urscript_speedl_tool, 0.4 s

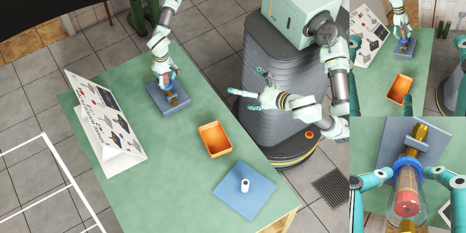R -171 1467 1120, 0 100 0, -93 0 -36, 52, tips 0 -34 146, 29 17 147, -30 17 146. L 151 1226 874, -68 39 62, 51 -36 78, 142, tips 0 82 147, 71 -41 147, -71 -41 147. Camera 1603, -7 84 53, 100 9 0

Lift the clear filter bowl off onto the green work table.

speedl(in_tool([0.000, 0.000, 0.000, 0.00, 0.00, 0.00]), a=5) # right
rq_move(212) # right
set_thumb([0.000, 0.023, -0.005]) # right
set_index([-0.028, -0.016, -0.009]) # right
set_middle([0.026, -0.016, -0.008]) # right
speedl(in_tool([0.000, 0.001, 0.000, 0.00, 0.00, 0.00]), a=5) # left
rq_move(0) # left
set_thumb([0.000, 0.000, 0.000]) # left
set_index([0.000, 0.000, 0.000]) # left
set_middle([0.000, 0.000, 0.000]) # left
